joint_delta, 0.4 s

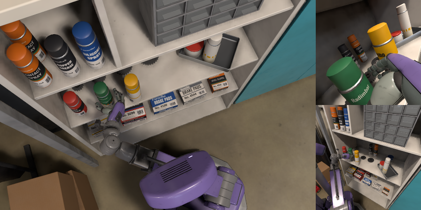R joints -95 113 47 -64 -81 136, 192 605 155, 41 81 -42, 89 -45 0, 81, tips 15 0 122, 21 95 121, 4 96 123, -12 96 120, -28 95 102. Torso joints 422. Camera -100 214 1513, 25 13 -96, 41 -91 -1

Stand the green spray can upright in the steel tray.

R519487523511521508489t500506500i500495501m500494500r500494500l500499501
